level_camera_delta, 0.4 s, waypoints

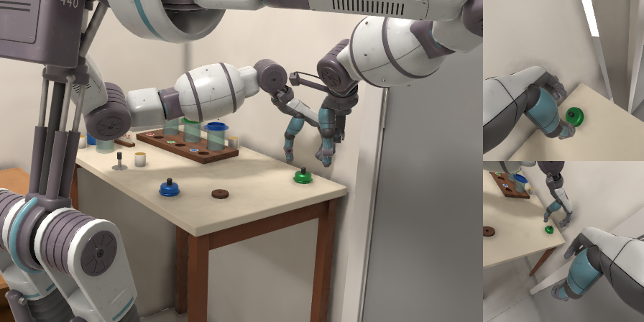R 223 406 1380, 0 100 0, 25 0 97, 50, tips 21 9 153, 21 106 155, 9 54 93. L 202 501 1672, 0 100 0, -95 -1 -32, 73, tips 21 -11 153, 33 -105 155, 9 -105 154. Base. Camera 581, 1 30 95, 100 -4 0

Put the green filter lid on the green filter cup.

R500500500500500500501t500500500i500499500m500500500 L499527499500500500489t500494500i500506500m500506500 B500500500
